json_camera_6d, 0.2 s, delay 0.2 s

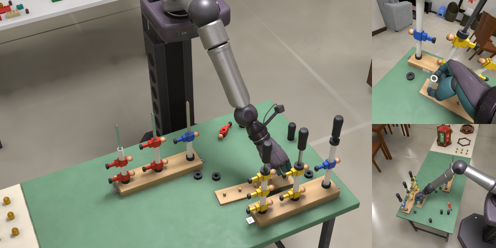R 331 146 1887, 39 56 73, 41 61 -68, 14, tips 15 26 124, 15 67 126, 7 43 74, -10 40 66, -21 39 59. Base. Camera 1464, -4 -73 -68
{"arm": {"position": [0.331, 0.146, 1.887], "rotation": [0.822, -0.569, -0.010, 0.412, 0.606, -0.681], "gripper": 0.014, "thumb": [0.015, 0.026, 0.124], "index": [0.015, 0.067, 0.126], "middle": [0.007, 0.043, 0.074], "ring": [-0.010, 0.040, 0.066], "little": [-0.021, 0.039, 0.059]}, "base": [0.000, 0.000, 0.000]}

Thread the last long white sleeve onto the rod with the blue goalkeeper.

{"arm": {"position": [0.331, 0.150, 1.890], "rotation": [0.823, -0.568, -0.009, 0.410, 0.605, -0.682], "gripper": 0.005, "thumb": [0.015, 0.032, 0.124], "index": [0.016, 0.059, 0.126], "middle": [0.006, 0.043, 0.074], "ring": [-0.010, 0.040, 0.066], "little": [-0.021, 0.040, 0.059]}, "base": [0.000, 0.000, 0.000]}
